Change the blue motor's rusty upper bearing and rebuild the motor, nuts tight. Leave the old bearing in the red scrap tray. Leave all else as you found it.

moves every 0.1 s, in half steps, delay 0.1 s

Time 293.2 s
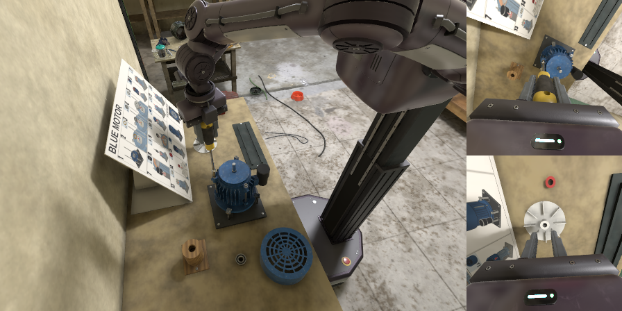C548 R459687449501600500597499524026e510569476 L478617369501600502589498545033e538523327

L510498498501616501500e509472528
L508496497501618501500
L507496496499618501500e503486523
L507498496499618501500e497500511
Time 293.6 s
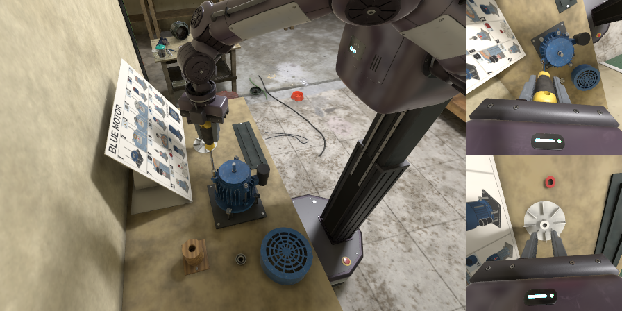C548 R459687449501600500597499524026e510569476 L479617369502600501595498469033e540517332

L505500494500616500500e496506504
L505498494501616499500e496506504
L505498494500618500500e497506503
L505498494500618500500e497506503
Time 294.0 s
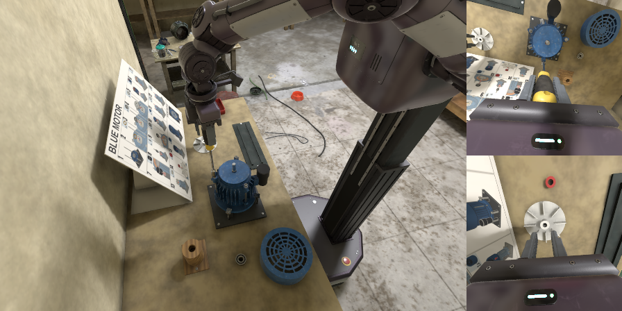C548 R459687449501600500597499524026e510569476 L480617369502600499525498403033e541516332

L503496494500618500500e499502504
L501496496501618501500e497504503
L501498496500618500500e497504503
L500500494500618500500e497502506
